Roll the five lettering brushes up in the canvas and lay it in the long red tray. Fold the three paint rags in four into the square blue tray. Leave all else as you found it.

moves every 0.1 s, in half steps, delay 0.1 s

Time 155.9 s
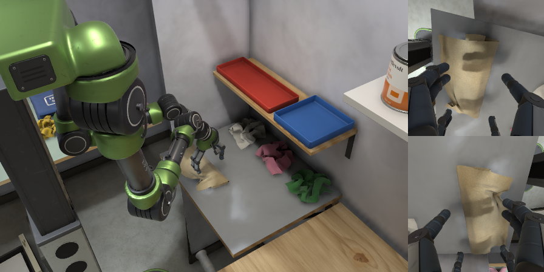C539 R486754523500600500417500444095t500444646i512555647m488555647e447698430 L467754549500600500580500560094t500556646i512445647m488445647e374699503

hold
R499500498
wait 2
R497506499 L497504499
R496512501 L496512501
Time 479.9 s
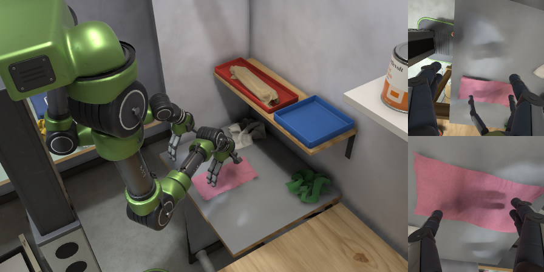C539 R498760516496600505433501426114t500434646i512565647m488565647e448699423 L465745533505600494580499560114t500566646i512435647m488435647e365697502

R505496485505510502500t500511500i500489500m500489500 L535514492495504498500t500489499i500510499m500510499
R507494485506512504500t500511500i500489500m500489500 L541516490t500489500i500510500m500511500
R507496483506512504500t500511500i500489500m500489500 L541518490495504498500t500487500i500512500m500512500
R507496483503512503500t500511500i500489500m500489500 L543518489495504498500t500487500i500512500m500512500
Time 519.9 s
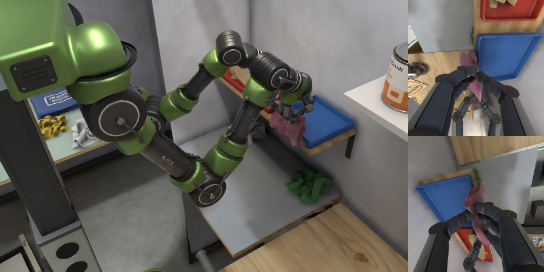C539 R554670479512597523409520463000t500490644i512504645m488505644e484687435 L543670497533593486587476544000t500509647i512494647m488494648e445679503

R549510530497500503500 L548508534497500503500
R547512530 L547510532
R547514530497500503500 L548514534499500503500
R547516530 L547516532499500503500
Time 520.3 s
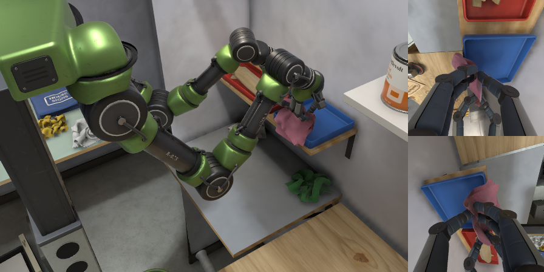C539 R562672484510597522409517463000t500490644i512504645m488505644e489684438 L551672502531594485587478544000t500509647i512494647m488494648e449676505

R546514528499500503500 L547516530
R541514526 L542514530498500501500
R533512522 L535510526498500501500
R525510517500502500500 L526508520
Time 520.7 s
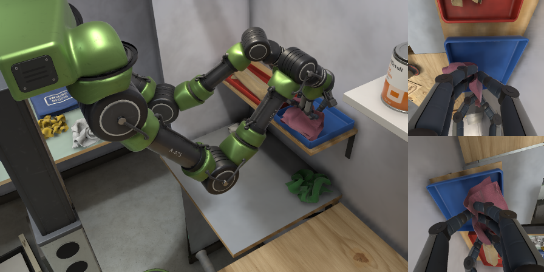C539 R570674488508597521408516463000t500490644i512504645m488505644e492681440 L558675506529594484588480544000t500509647i512494647m488494648e453672508

R514506510 L515502514
hold
R499498503500500500500 L499498504
hold
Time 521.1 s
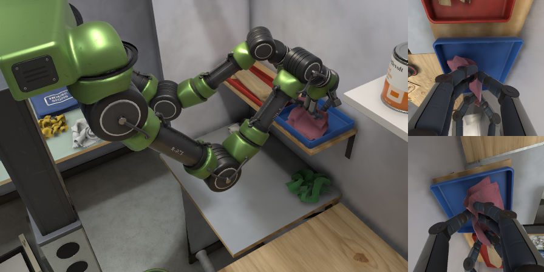C539 R572675490508597521408515463000t500490644i512504645m488505644e493680441 L561675507529594484588480544000t500509647i512494647m488494648e454671508

hold
hold
R503502503 L502502506
R508506506 L507506508
R514510510498500501500 L513510512498500501500
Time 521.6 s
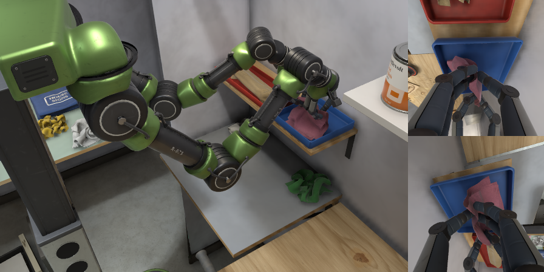C539 R572676490508597521408515463000t500490644i512504645m488505644e493680441 L561676508529594484587480544000t500509647i512494647m488494648e454670509

R517514513 L517514513
R520516514499500503500 L520516516499500503500
R520520516 L520518516
R520518514 L520518516
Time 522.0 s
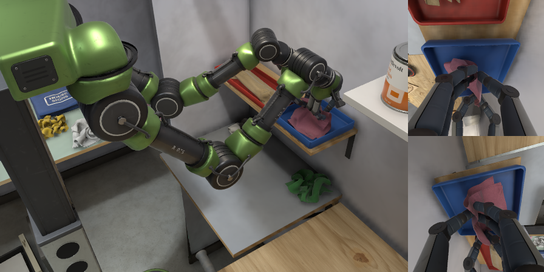C539 R576679492506598520408514463000t500490644i512504645m488505644e495678442 L565679510528594483588482544000t500509647i512494647m488494648e456669510

R520518514 L520518516498498501500
R522518514500500500500 L520518516
R522520514498500501500 L521518518498498501500
R522520514 L520520516
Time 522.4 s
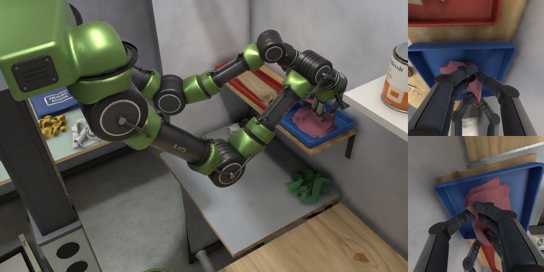C539 R580682495506598520408513463000t500490644i512504645m488505644e496677442 L569682513528595483588483545000t500509647i512494647m488494648e458666511

R520520514498500501500 L520520516498500501500
R520518514 L518520515
R517516513 L518518515
R514514510500500500500 L513516512
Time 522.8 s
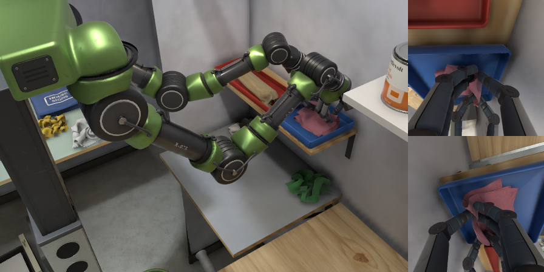C539 R584685497505598519408512463000t500490644i512504645m488505644e498676443 L573685515527595482588484545000t500509647i512494647m488494648e460664512

R511512507 L510510511500500500500
L505508507
hold
hold
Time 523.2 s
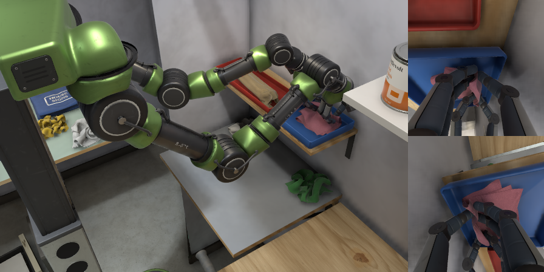C539 R585687498505598519408512463000t500490644i512504645m488505644e498675444 L574687516527595482588484545000t500509647i512494647m488494648e461663513

L496500501
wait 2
R494498500 L494500500
R491498499498502501500 L489498500
R488496496 L486498496
R486496496 L483498495500502500500
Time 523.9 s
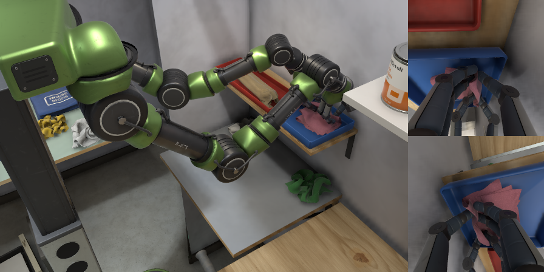C539 R585687498505598519408512463000t500490644i512504646m488505644e498675444 L574687516527595482588484545000t500509647i512494647m488494648e460663513

R485496495 L483498495
R486496496 L484496497
hold
R493498498 L491498499
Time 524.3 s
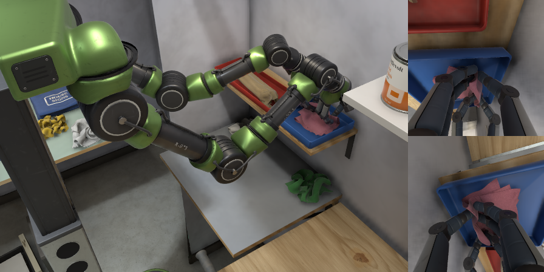C539 R583686497505598519408512463000t500490644i512504646m488505644e497676444 L572687515527595482588484545000t500509647i512494647m488494648e459665512

hold
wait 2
Rt500510495i500491496m500496498 Lt500483491i500512494m500514493
Rt500502499i500502499m500504501 Lt500495495i500501497m500503496
Rt500492501i500513501m500513502 Lt500508498i500489499m500490498
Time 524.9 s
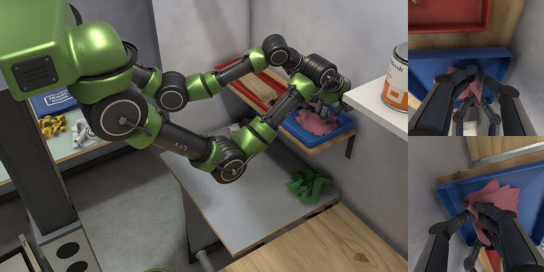C539 R583687497505598518408512463000t500490644i512504646m488506644e497676444 L572687515527595482588484545000t500509646i512494646m488494648e459665512

Rt500488502i500517501m500515502 Lt500513499i500485500m500485499
Rt500488502i500515501m500514502 L496498501500500500500t500515501i500485501m500484500
Rt500494501i500508501m500507501 Lt500508501i500492501m500491501
Ri500503500m500502500 Lm500497500
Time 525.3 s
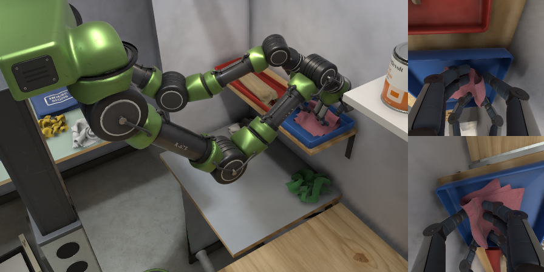C539 R583687497505598518408511463026t500478646i512521647m488521646e497676443 L572687515526595482588484545027t500523646i512479647m488479646e459665512

hold
Lt500499500
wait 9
R494496502 L496496501
hold
hold
hold
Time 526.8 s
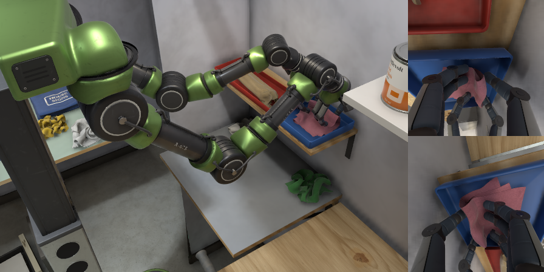C539 R583686497505598518408511463026t500478646i512521646m488521646e497676444 L572687515526595482588484545026t500522646i512479647m488479646e459665512

hold
R496488499 L496488499
R496476499502500499500 L494476500
R497462499 L496460499501500497500
R497452497503500497500 L494452500
R495446498503500497500 L494444500502500495500
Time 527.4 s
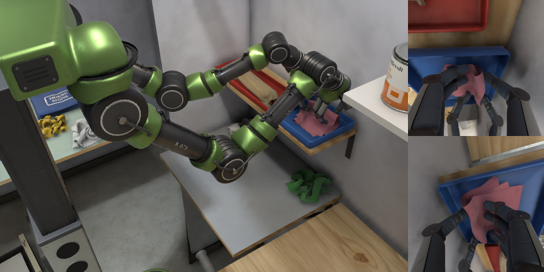C539 R583683497505598519408512463026t500478646i512521646m488521646e498675444 L571683515527595482588484545026t500522646i512479647m488479646e460664512

R490442497504498494500 L491442499502500495500
R487442494504498492500 L485442499504500492500
R482444491506500492500 L480444497506500492500
R476446487507500489500 L473446495507500489500
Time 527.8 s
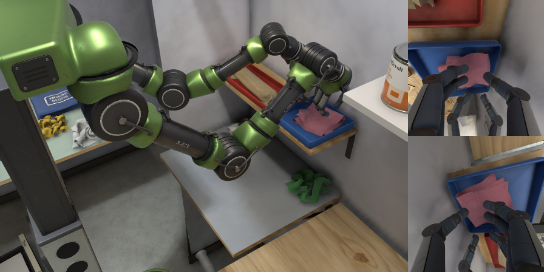C539 R582674496508597521408516463026t500478646i512521646m488521646e499674444 L570674515530594484587480544026t500522646i512479647m488479646e460664512

R472450486507500489500 L468450492506500487500
R471454485506500487500 L466454493506500487500
R472458486506500487500 L466458493507500489500
R475464488507500489500 L473464495507500489500
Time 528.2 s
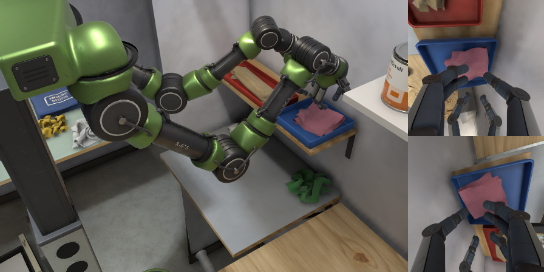C539 R578666494514596525410523464026t500478646i512521646m488521646e498676443 L566666514536592487586473543026t500522646i512479647m488479646e458667510

R480472490506500492500 L477472495
R485482495 L485484499502500495500
L491490499
hold
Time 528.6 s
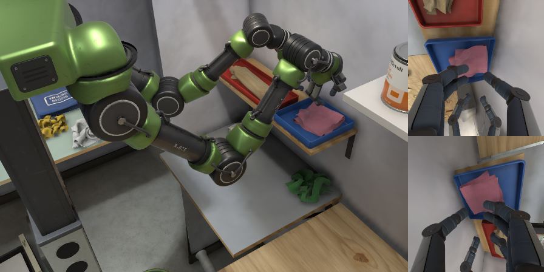C539 R576662492519594528411528465026t500478646i512521646m488521646e497677442 L563662513540591490584468543026t500522646i512479647m488479646e456669510

hold
hold
R477498489500504500500t500496500i500503500m500504500 L476498498500496500500t500504500i500497500m500497500
R455500475501508497500 L455500492500490500500
R429504459501512497500m500503500 L428502487502484499500t500503500m500497500
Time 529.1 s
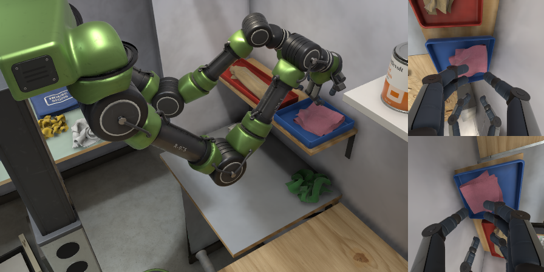C539 R575662492519594528410528466030t500476646i512522646m488523646e495678442 L562662513540591490584468543029t500524646i512477647m488478646e455670509

R410504449503516497500t500499500 L409504483502482499500
R397504443503518497500i500501500 L396502481502480499500
R395504441504520499500 L394504482503478501500
R395506441502520499500 L394504482503478501500
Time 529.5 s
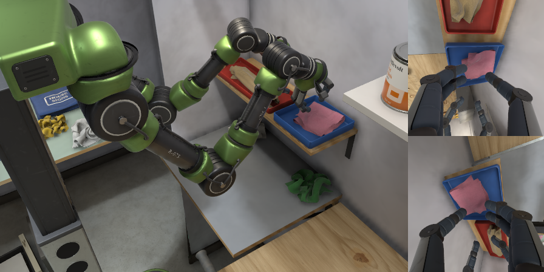C539 R561663483523593528408531474033t500474646i512524646m488525646e485686437 L548663510542591495579467551033t500526646i512476647m488476646e447678506

R397510443502520499500 L394506482503478501500
R403524447505524502500 L394506482501478502500
R410540455508530506500 L394508482501478502500
R427558466511536513500 L397516485497476503500
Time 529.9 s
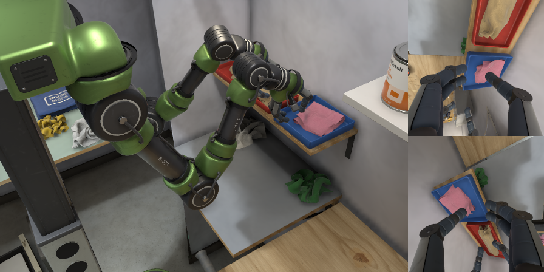C539 R545665474527592527406531486033t500474646i512525647m488525646e472693432 L532664507542591501572466560033t500526646i512476647m488476646e438684502

R441570478514538516500 L401528490495476504500
R456578488515538518500 L415550498488478508500
R463582492517538517500 L426568507484480510500
R464582494517538517500 L438580511479480512500
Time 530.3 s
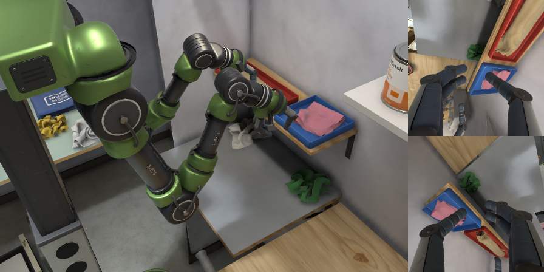C539 R536676470525592529403523508033t500474646i512525647m488525646e460697425 L517669506539592503565470570033t500526646i512476647m488476646e427690501

R465582491517538517500 L442586516476480510500
R463582492517538517500 L444586515476480510500
R463582492517538519500 L444588515475482509500
R466586495519538517500 L446588515475482509500
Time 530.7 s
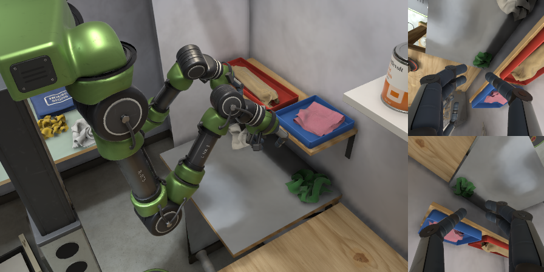C539 R531690469522592533405512530033t500474646i512525647m488525646e449699418 L508683508534594495558483580033t500526646i512476647m488476646e416695505

R474592498517540513500 L448590516477482508500
R489600506517540507500 L458592515479480505500
R505606513515538499500 L469598513482478502500
R517610519514536493500 L482600510485478495500
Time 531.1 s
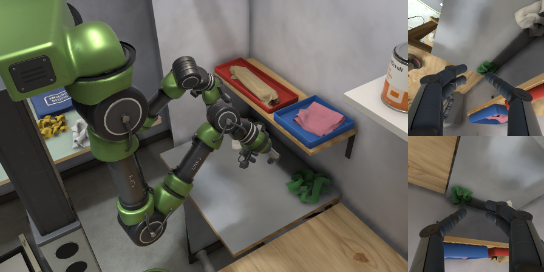C539 R528705470524590537414502551033t500474646i512525647m488525646e440700411 L500697510532594486549496587033t500526646i512476647m488476646e403698507

R523612524513536489500 L494604508490476491500
R526610527515534488500 L503604508493476486500
R526610527514534487500 L507602508495476485500
R526604525514532487500 L508598506495478485500
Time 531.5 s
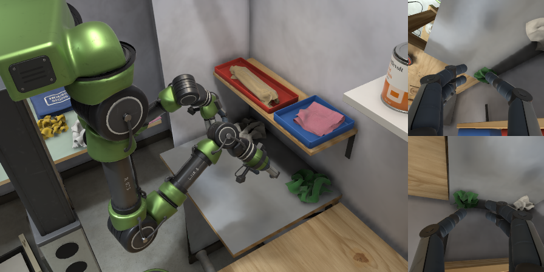C539 R533725474537585538427501569033t500474646i512525647m488525646e437699408 L500716512540591485536500593033t500526646i512476647m488476646e392699508

R523598524512532487500 L508592506495480487500
R520580521511526490500 L506578504496482489500
R514562516508520493500 L504560505497486491500
R508538510505512496500 L503536501
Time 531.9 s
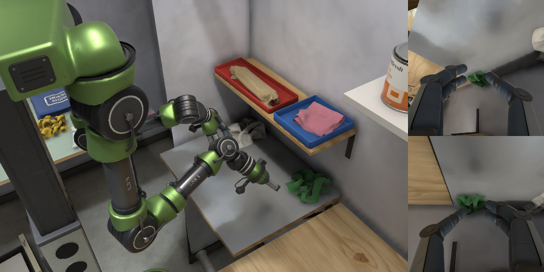C539 R536738477547580537438501578033t500474646i512525647m488525646e439699409 L502729513546588487527500596033t500526646i512476647m488476646e387700508

L500518500
R500506500
hold
hold
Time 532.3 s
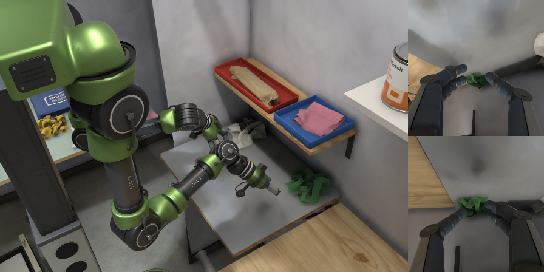C539 R537742478549579536441500581033t500474646i512525647m488525646e439699410 L502732513548587488524500597033t500526646i512476647m488476646e386700508

hold
L498498501
hold
R499498498 L500498500
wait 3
R506502500499492498500 L514506497503504497500
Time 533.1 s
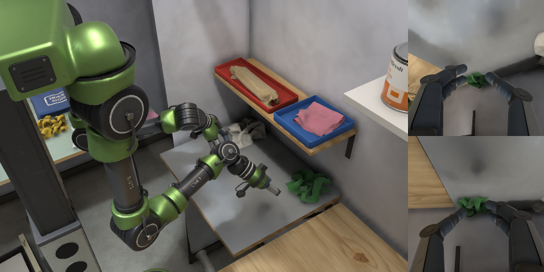C539 R537742478549579536441500581033t500474646i512525647m488525646e439699410 L502732513548587488524500597033t500526646i512476647m488476646e386700508

R515506501498482494500 L530512494506510494500
R524510502497470492500 L550522491509518490500
R530512502497462491500 L564528490513522489500
R535514503495458491500 L574532489515526488500
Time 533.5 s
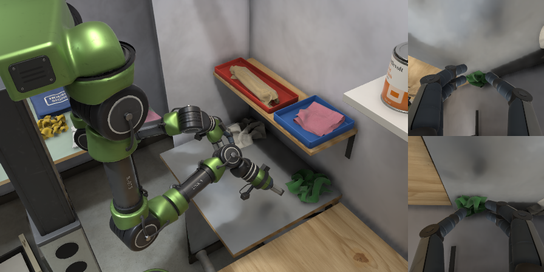C539 R541743479547578541431503572033t500474646i512525647m488525646e439699410 L509735512550585488532495595033t500526646i512476647m488476646e390700508

R537514504494456489500 L578534487514526487500
R538514506494454489500 L578534486514528487500
R537514504496454489500 L576534488514528487500
R537512504495454487500 L576532488516528486500
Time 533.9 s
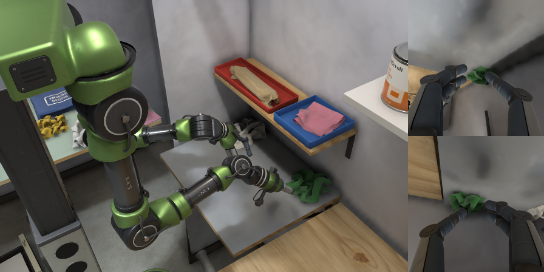C539 R548746480538577551414510550033t500474646i512525647m488525646e440699411 L524741510555583487547483587033t500526646i512476647m488476646e398699508

R537512504495456487500 L576534488514528487500
R537512504495454487500 L576534488514528487500
R539514503496454489500 L578534487514528487500
R539514503496454489500 L576534488514526487500
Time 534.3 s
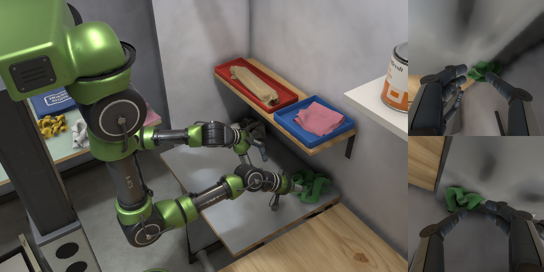C539 R553748481530577557406515529033t500474646i512525647m488525646e443700414 L535746508558580485556474578033t500526646i512476647m488476646e407697507

R542514504494456489500 L576534488513522489500
R546518509496458489500 L575536491509516490500
R551526514496460489500 L576536494506512494500
R554534521497472491500 L573536498
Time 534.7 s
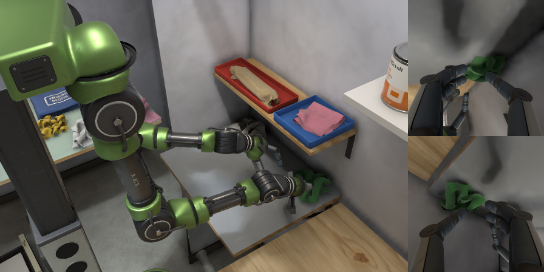C539 R561753483519577561402522503033t500474646i512525647m488525646e452699417 L550753507561578484563466570033t500526646i512476647m488476646e419694507

R555536525498484494500 L568532500
R545534527 L555526500
R533526522 L542520498
R518516515 L523510498
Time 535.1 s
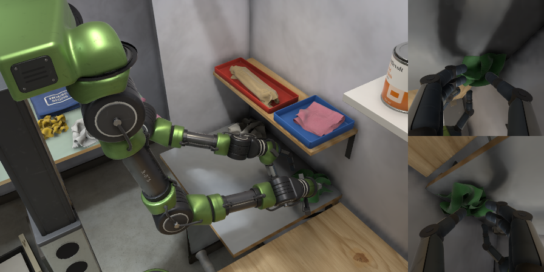C539 R569758486517577562403523498033t500474646i512525647m488525646e463697421 L559757507561578483564465569033t500526646i512476647m488476646e433687507

L510504499
hold
hold
hold
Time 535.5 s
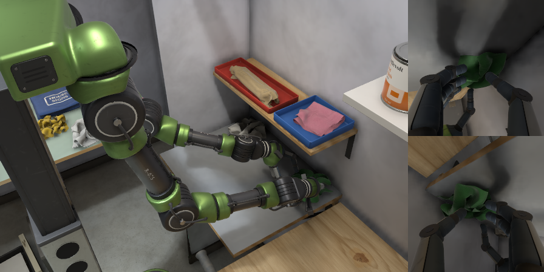C539 R570759487517577562403523498033t500474646i512525647m488525646e465697422 L560758506561578483564465569033t500526646i512476647m488476646e436685506

hold
R499502504497500499500 L499502503
R503506509 L499506504
R505508513 L499508504
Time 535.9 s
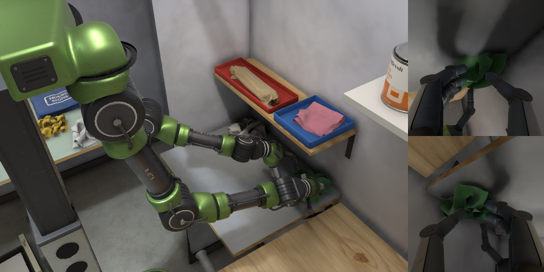C539 R570759488518577561403524498033t500474646i512525647m488525646e465696422 L560759507561578483564465569033t500526646i512476647m488476646e436685506

R505510515 L501510504502502499500
L501512504
L501510504
L499506503500500500500
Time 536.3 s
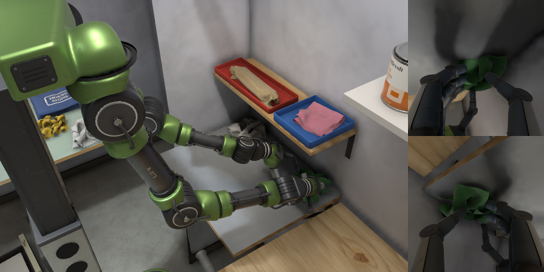C539 R571761489518577561403524498033t500474646i512525647m488525646e467696424 L561761507561578483564465568033t500526646i512476647m488476646e439683507

hold
hold
hold
R498498501 L496498501
hold
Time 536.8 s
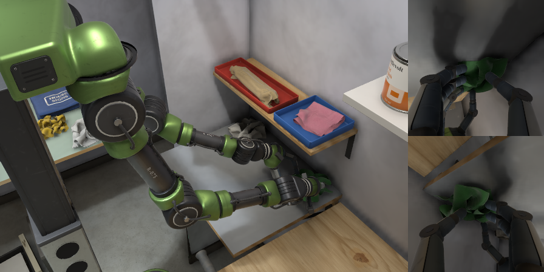C539 R571761489518577561403524498033t500474646i512525647m488525646e467696424 L561762507561578483564465568033t500526646i512476647m488476646e440683507

hold
R498500501
R496502501 L496500499
R496504501
L496500499
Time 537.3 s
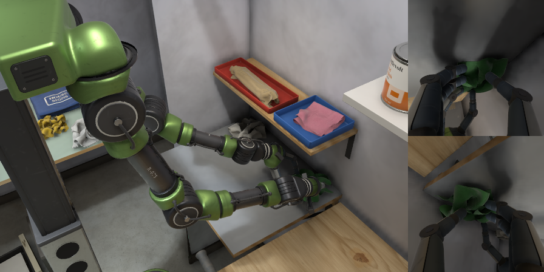C539 R571761489518577561403524498033t500474646i512525647m488525646e467696424 L561762507560578483564465568033t500526646i512476647m488476646e440683507

hold
hold
hold
R499502498499504503500
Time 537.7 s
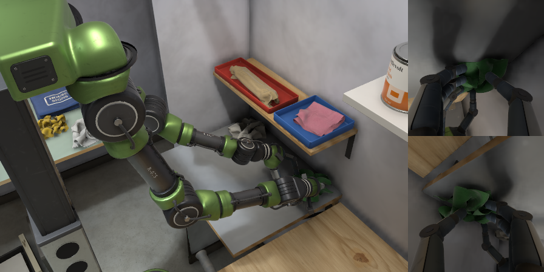C539 R571762489518577561403524498033t500474646i512525647m488525646e468696424 L561762507560578483564465568033t500526646i512476647m488476646e440683507

R501504497500508506500
R503508497501512508500
R503508497503514509500
hold
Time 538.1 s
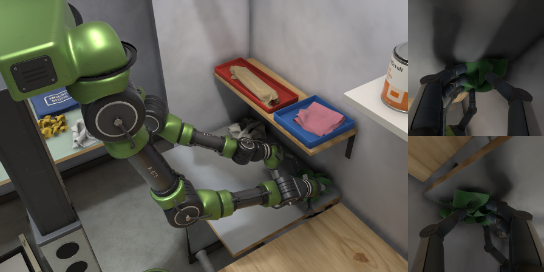C539 R572763489518578560402520503033t500474646i512525647m488525646e468695424 L561762507560578483564465568033t500526646i512476647m488476646e440683507

R499500498501506504500
hold
hold
hold
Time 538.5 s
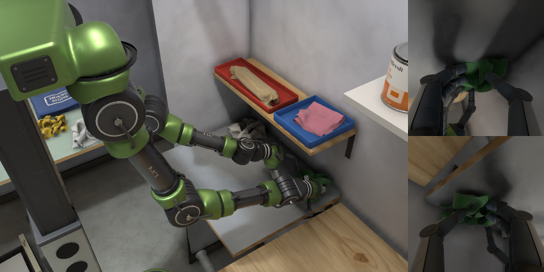C539 R572763489518578560402518506033t500474646i512524646m488525646e468695424 L561762507560578483564465568033t500526646i512476647m488476646e440683507

hold
R496500501 L496498501
R496502501
R496504501 L496500501
R498506501 L496502501
hold
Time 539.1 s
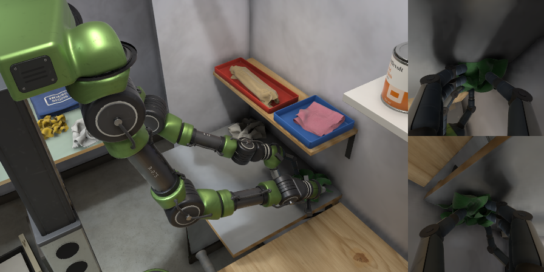C539 R572763489518578560402518506033t500474646i512524646m488525646e469695424 L561762507561578483564465568033t500526646i512476647m488476646e440682507

R498504501i500501501 L498502501
L498502501i500499500
R498502501 Li500498500
hold
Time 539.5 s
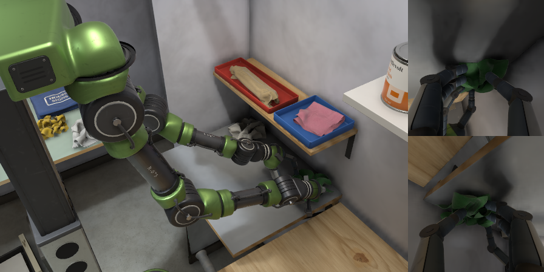C539 R572763489518578560402518506033t500474646i512524646m488525646e469695424 L561763507560578483564465568032t500526646i512477646m488476646e441682507

Ri500502501 Li500497501
hold
Ri500502501
Ri500502502 Li500497502
Li500496502
L496500501
R491504499498502501500 L489500504501500502500
R484504497496502501500i500503501 L479498507i500495502
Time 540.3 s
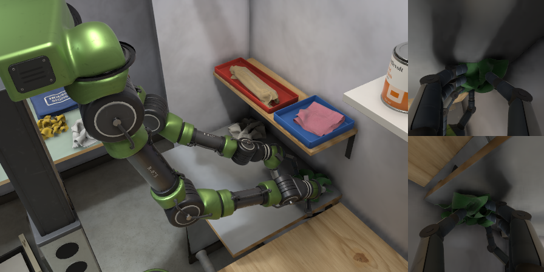C539 R572763489518578560402518506033t500474646i512524647m488525646e469695424 L561763507560578483564465568032t500526646i512477646m488476646e441682507

R474504492494504502500 L467498509503500503500
R466502488495504504500 L457498511504500505500
R461502486495504504500i500506501 L451500513504500505500
R459502487493504505500 L448500514504500505500i500494501
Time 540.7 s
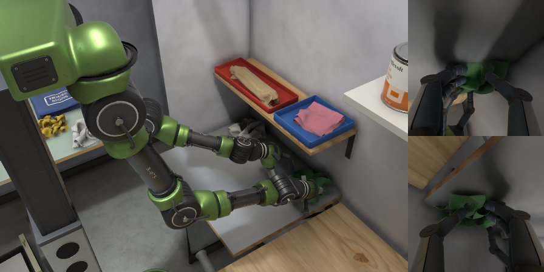C539 R567763487518580558402516508032t500474646i512523647m488525646e465697423 L555762509558580485565466568033t500526646i512476647m488476646e433687507

R460504489493504505500i500507501 L448500516504500505500
R461504490493504505500 L450500515505498507500
R461504490492502503500 L450500515505500507500
R459504493491500503500i500506501 L452502515505500507500
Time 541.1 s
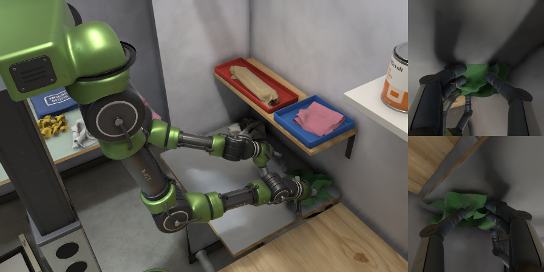C539 R562764485517582554402515509033t500474646i512523646m488525646e459698421 L548762512556582487566467567034t500526646i512474647m488476646e425691508

R460504495490498501500 L451502517505500507500
R459504497489496500500 L451502517505500507500
R459504497489494500500i500507502 L451502517505500507500i500497501
R458504500489494500500 L453502518505502507500
